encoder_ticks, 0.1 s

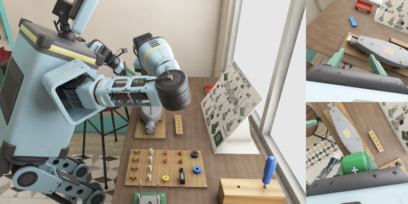R joints 134 58 -83 135 -84 85 -136, 407 -189 226, 27 18 -94, 56 -83 0, 42. L joints 102 45 -80 136 -143 75 -114, 483 93 130, 65 -33 -68, -45 -89 0, 75. Torso joints 374. Base. Camera -176 -1043 716, 50 71 -49, 82 -57 0
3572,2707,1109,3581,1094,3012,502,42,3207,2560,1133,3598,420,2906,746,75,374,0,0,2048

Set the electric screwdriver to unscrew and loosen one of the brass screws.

3565,2710,1104,3582,1086,3007,499,32,3208,2559,1133,3596,421,2906,746,75,374,0,0,2048
